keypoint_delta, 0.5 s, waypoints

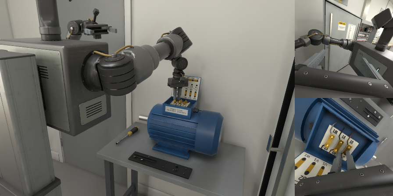R 182 398 1134, 0 100 0, -94 0 -34, 15. L -208 28 1011, 53 7 -85, -85 6 -52, 110. Base. Camera 701, 1 33 94, 100 -2 0

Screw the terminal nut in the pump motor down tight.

R500500502470501521530501474 L500500500 B500500500
